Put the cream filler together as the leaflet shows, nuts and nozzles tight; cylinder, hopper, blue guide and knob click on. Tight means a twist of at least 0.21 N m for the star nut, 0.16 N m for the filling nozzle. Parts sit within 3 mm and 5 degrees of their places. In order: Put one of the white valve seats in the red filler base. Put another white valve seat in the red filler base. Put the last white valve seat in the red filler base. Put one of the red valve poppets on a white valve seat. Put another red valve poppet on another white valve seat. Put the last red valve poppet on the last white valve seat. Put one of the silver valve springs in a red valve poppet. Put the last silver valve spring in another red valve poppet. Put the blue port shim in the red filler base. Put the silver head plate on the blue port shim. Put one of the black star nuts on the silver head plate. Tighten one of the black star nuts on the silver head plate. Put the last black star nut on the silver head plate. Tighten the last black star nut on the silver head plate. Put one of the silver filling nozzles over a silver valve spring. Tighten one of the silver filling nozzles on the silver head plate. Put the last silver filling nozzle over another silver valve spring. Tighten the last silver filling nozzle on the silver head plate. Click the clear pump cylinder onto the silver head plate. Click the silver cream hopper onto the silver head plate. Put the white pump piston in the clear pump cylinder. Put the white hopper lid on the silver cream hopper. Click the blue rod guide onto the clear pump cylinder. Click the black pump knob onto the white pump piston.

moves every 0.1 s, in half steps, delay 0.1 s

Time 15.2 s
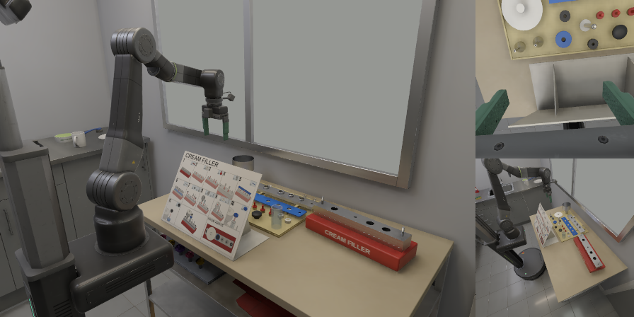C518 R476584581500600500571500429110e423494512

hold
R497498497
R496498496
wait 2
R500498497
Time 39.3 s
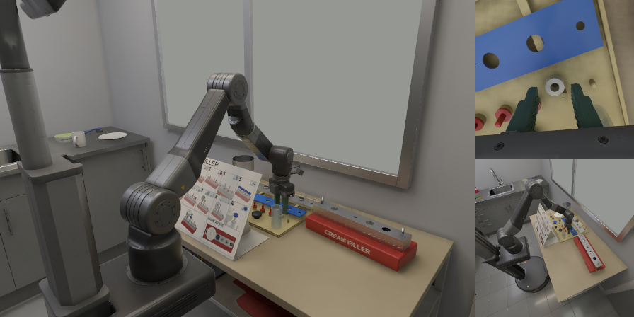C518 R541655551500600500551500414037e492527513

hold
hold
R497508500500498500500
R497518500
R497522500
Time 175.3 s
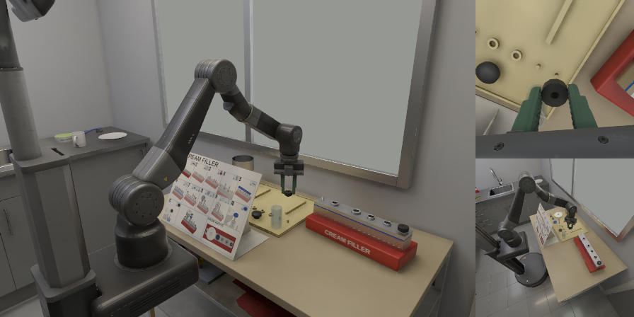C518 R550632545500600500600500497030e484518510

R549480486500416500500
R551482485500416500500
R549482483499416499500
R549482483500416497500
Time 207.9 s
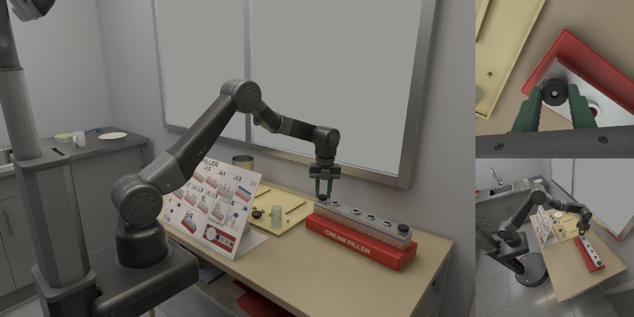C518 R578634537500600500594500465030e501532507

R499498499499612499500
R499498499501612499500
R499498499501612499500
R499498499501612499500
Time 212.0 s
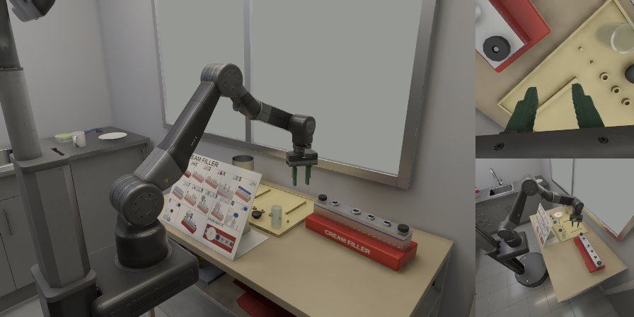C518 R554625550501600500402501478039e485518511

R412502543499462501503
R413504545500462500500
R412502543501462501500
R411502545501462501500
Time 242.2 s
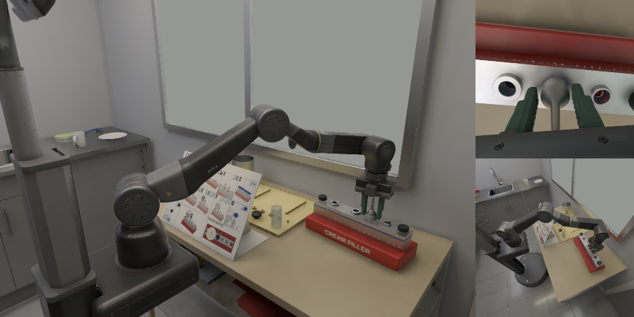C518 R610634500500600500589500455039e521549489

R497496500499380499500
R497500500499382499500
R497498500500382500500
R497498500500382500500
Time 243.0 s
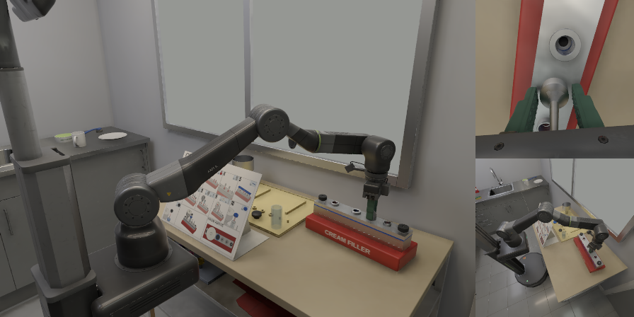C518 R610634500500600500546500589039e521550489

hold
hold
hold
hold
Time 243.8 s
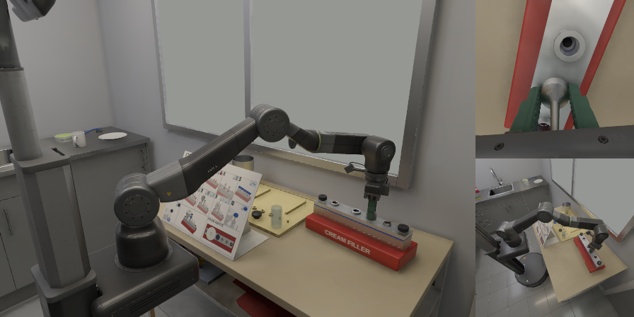C518 R610634500500600500559500581032e521550489

R497498500501606499500
R497498500500616500500
R497498500500620500500
R497498500499620499500
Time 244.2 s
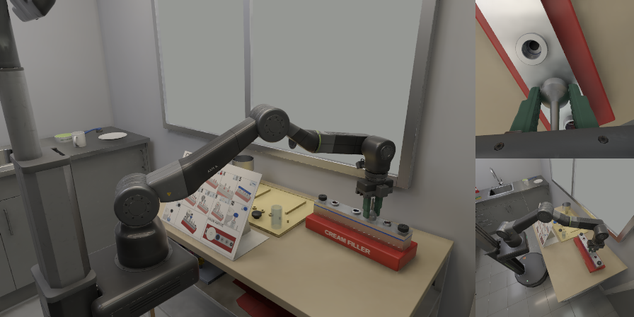C518 R610635500500600500599500512032e521550489

R497498500500618500500
R497498500501618499500
R497498500501618499500
R496498502500620500500
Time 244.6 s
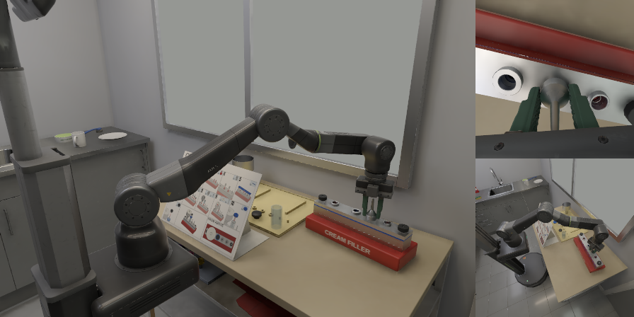C518 R610635500500600500573500431032e521549489

R496498502500620500500
R496498502500618500500
R496498502500618500500
R496498502500618500500
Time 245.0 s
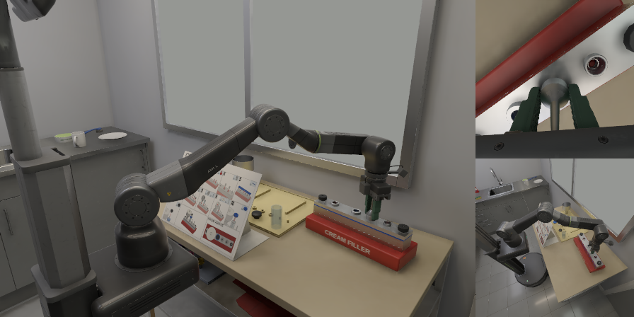C518 R610635500500600500493500400032e521550489

R496498502500618500500
R496498502501618499500
R496498502501620499500
R496498502500620500500
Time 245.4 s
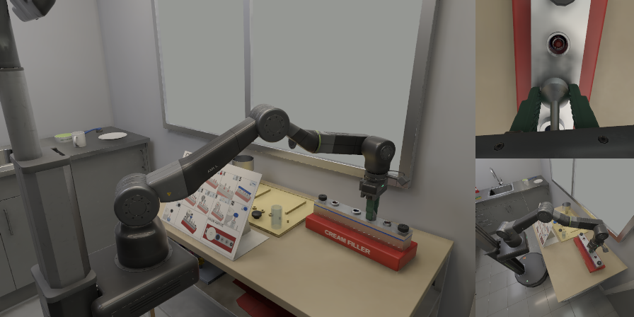C518 R610635499500600499419500442032e521550489

R496498502501618499500
R496498502501618499500
R496498502501614499500
R496498502501592499500
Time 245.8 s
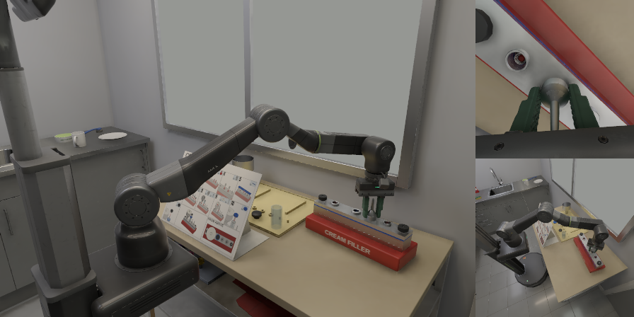C518 R610635500500600500403500523032e521550489

R496498502500566500500
R496498502500536500500
R496498502500516500500
hold
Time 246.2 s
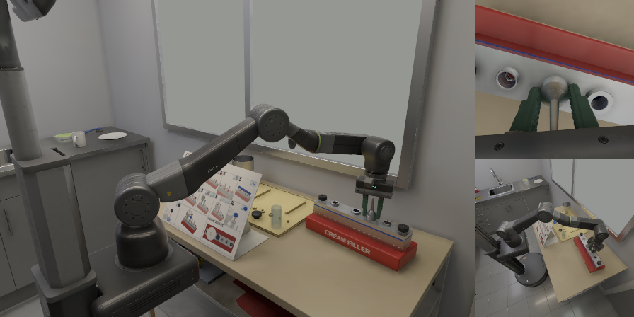C518 R610635500501600500414501551032e521550490

hold
R496498499500502500510
R496498499500502500509
hold
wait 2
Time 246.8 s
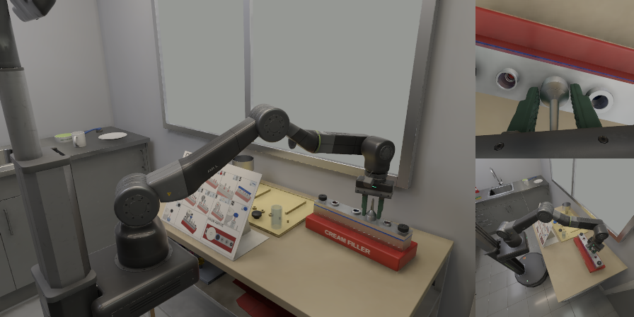C518 R610635500500600500414501551042e521550489

hold
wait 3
R496480502
R496462502
R497444500
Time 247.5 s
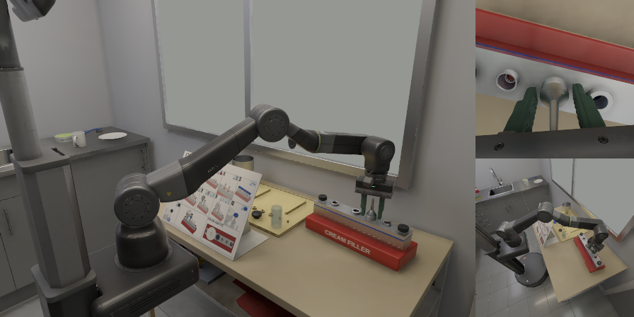C518 R610632500500600500414501552041e520548489

R496436499
R497430500
R493432502
R475438515500492500500
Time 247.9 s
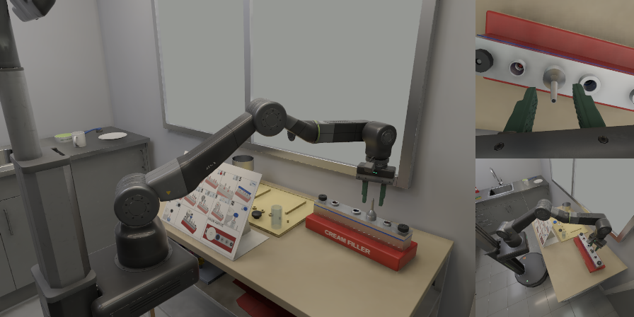C518 R610619500501600500414501552041e518544489

R453446529500482500500
R428472547500474500500
R412498557499468501500
R407512560499466501500
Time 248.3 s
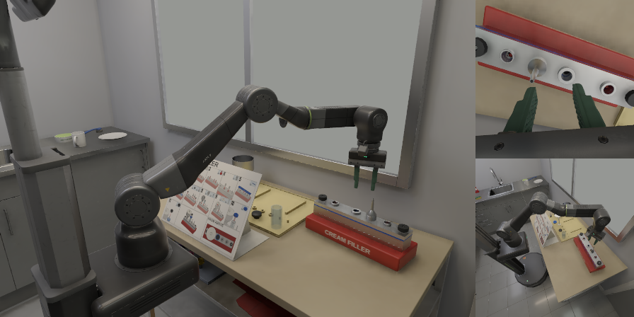C518 R599611507501600500408501539041e508530492

R407514560500464500500
R407512560500464500500
R405512562500466500500
R405512562500466500500
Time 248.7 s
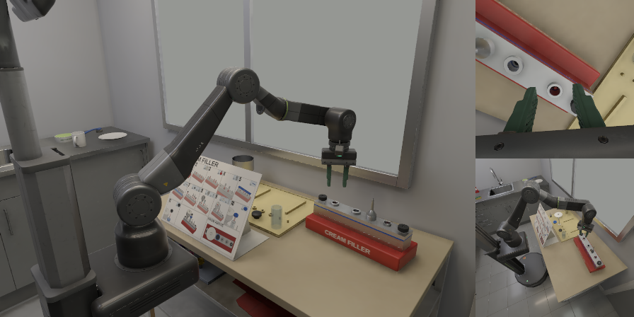C518 R579614520501600499401501513041e495519497

R405512562501464501500
R407512560501464501500
R407514560500466500500
R405514562500466500500
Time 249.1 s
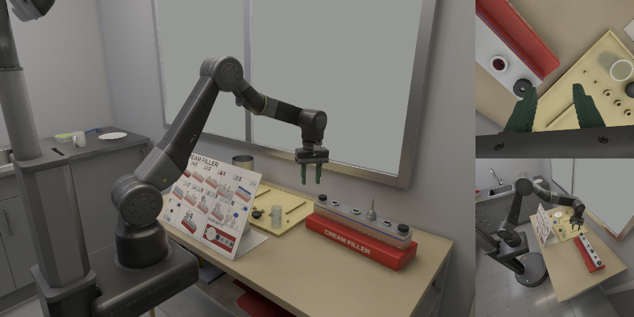C518 R560618534501600500401501487041e484513502

R405514562500466500503
R407512560500466500500
R407512560500464503500
R408512562500464503500
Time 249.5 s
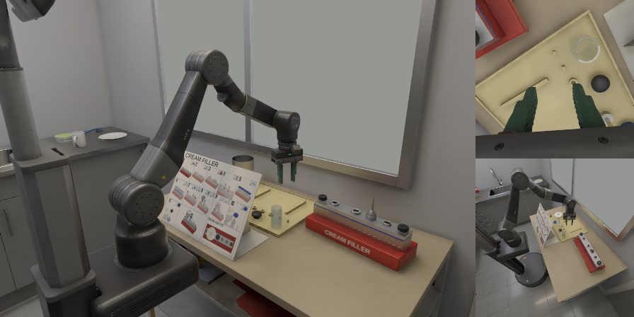C518 R540621547501600500407501462041e473509507

R410514560500466500500
R408514559500466500500
R405512559501464501500
R407512560501464501500
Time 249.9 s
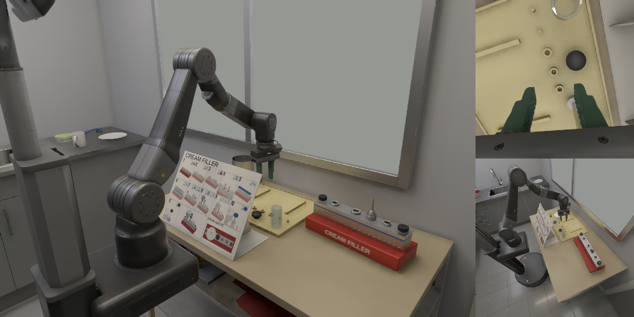C518 R520624561501600499421500439044e464508513

R408514559500466500500
R410514560500466500500
R408514559501464501500
R408512559501464501500
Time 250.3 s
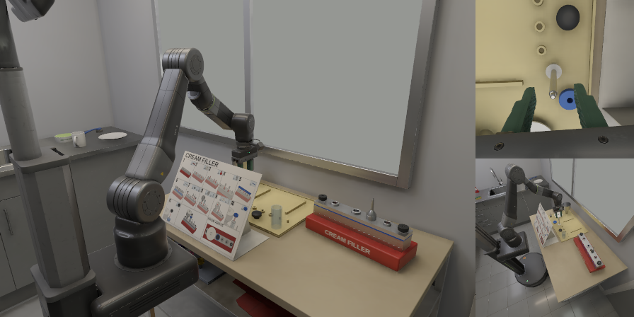C518 R501627574501600499439500421044e454509520

R408512559501466501500
R407514560501466501500
R407514560500466500500
R408512559500464500500
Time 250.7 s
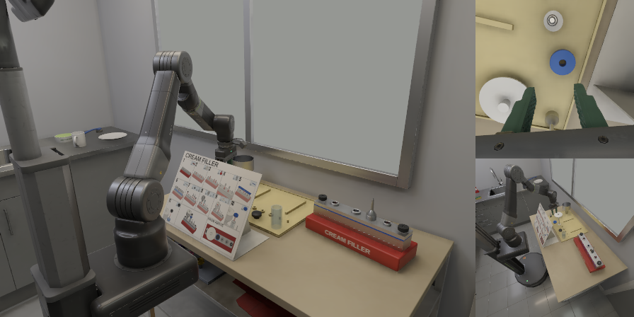C518 R481630587501600500462500408044e445512527

R409514557501466501500
R418518554501468501500
R429524546501472501500
R454528528501482501500
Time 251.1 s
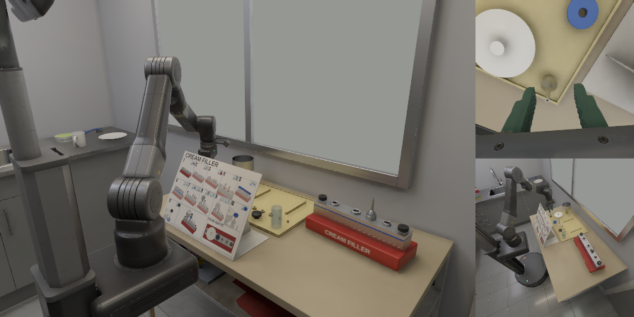C518 R463634600501600500486500401044e436517534

R479526510
R497516500500498500500
hold
hold
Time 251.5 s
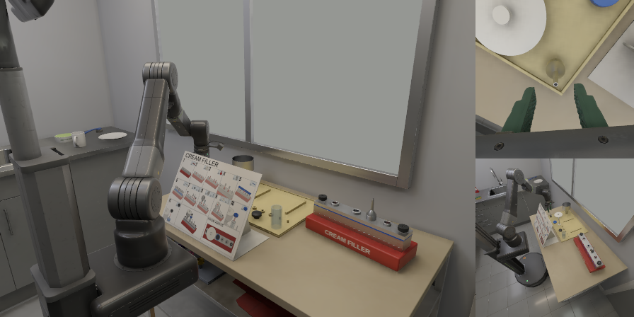C518 R458639603501600500491500400044e435519537

hold
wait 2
R503498494
hold
hold
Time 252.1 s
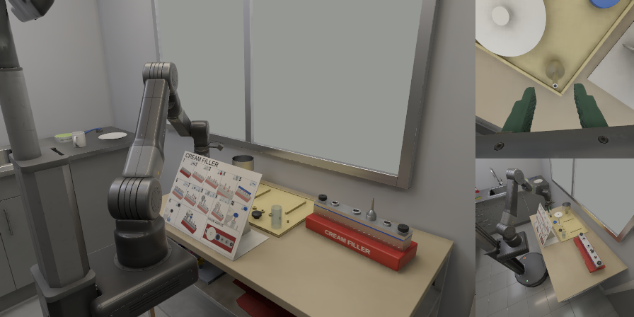C518 R459639602501600500491500400044e435519536

hold
R500512497
R500524497
R500536497
R500542497
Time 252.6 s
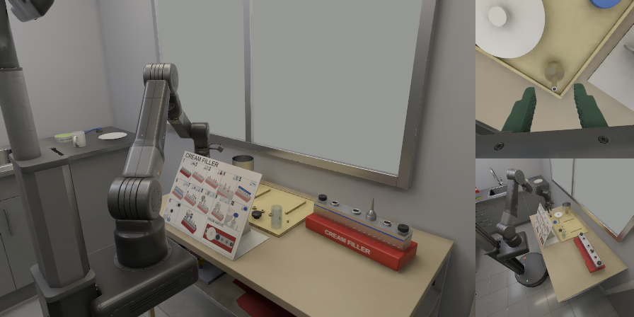C518 R459643602501600500491500400044e436521539

R501546496
R500544497
R500544497
R500542497
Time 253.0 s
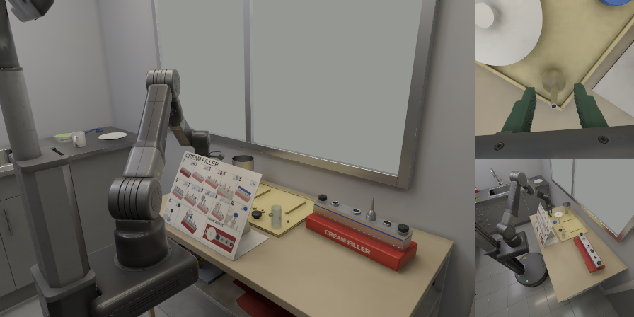C518 R459653602501600500491500400044e436527543

R501536499
R501526499
R500512497
hold
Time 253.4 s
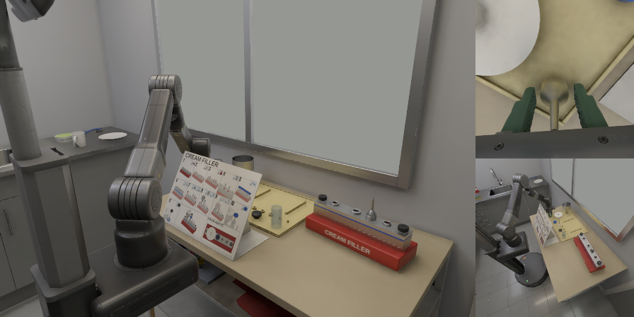C518 R459660602501600500491500400044e436531546

hold
R500498497501500501460
R500498497500500500460
R500498497500500500460
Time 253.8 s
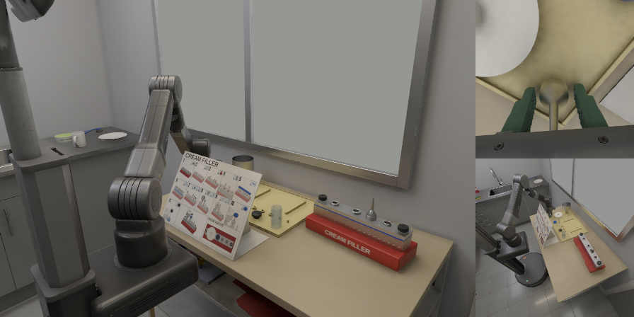C518 R459660602500600500491500400044e437530546

hold
R500498497500500500490
R500498497500500500490
R500498497500500500490
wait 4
R500482500
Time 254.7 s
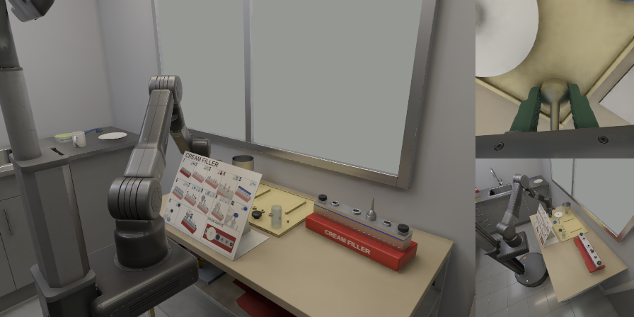C518 R459660602500600500491500400032e436530546

R501460499
R500428497
R504404493500498500500
R517392485500492500500
